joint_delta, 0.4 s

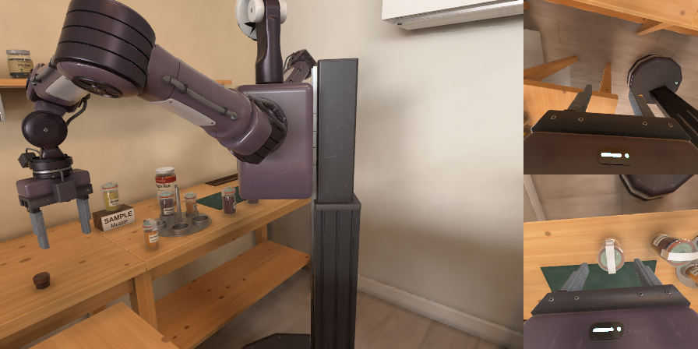R joints 37 137 -73 123 -51 18 -56, 172 -547 141, 0 0 -100, 57 82 0, 84. L joints 136 54 -130 110 -81 23 109, 447 288 234, 0 1 -100, -51 -86 0, 68. Torso joints 620. Base. Camera 6 840 494, 9 -96 -25, -100 -8 -3

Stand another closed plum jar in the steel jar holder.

R498470468496527461510500 B500500500
